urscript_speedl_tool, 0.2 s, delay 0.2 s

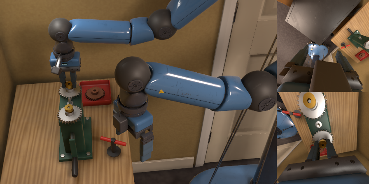R -236 905 997, 0 100 0, -100 0 -4, 25. L -9 751 611, 0 100 0, -58 0 81, 94. Base. Camera 1142, 0 69 73, 100 -1 0

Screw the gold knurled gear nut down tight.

speedl(in_tool([0.000, 0.002, 0.001, -0.01, -0.03, 2.12]), a=5) # right
rq_move(255) # right
speedl(in_tool([0.000, 0.000, 0.000, 0.00, 0.00, 0.00]), a=5) # left
rq_move(0) # left
set_base([0.000, 0.000, 0.00])
